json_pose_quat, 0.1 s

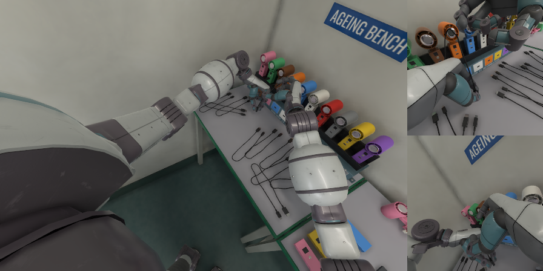R 786 123 229, 37 84 -39, 93 -32 19, 32, tips 24 22 137, 24 94 138, 9 54 93. L 793 153 77, -31 -24 -92, -65 76 2, 0, tips 22 -46 153, 26 -69 155, 9 -56 79. Base. Camera 108 39 743, 47 31 -82, 54 -84 0
{"right": {"position": [0.786, 0.123, 0.229], "rotation": [0.252, -0.646, -0.525, -0.494], "gripper": 0.032, "thumb": [0.024, 0.022, 0.137], "index": [0.024, 0.094, 0.138], "middle": [0.009, 0.054, 0.093]}, "left": {"position": [0.793, 0.153, 0.077], "rotation": [0.192, 0.343, -0.917, 0.061], "gripper": 0.000, "thumb": [0.022, -0.046, 0.153], "index": [0.026, -0.069, 0.155], "middle": [0.009, -0.056, 0.079]}, "base": [0.000, 0.000, 0.000]}

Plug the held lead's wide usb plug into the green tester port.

{"right": {"position": [0.775, 0.092, 0.215], "rotation": [0.244, -0.658, -0.560, -0.440], "thumb": [0.024, 0.022, 0.136]}, "left": {"position": [0.790, 0.158, 0.083], "rotation": [0.159, 0.306, -0.938, 0.036], "thumb": [0.024, -0.062, 0.148], "index": [0.027, -0.052, 0.149]}}
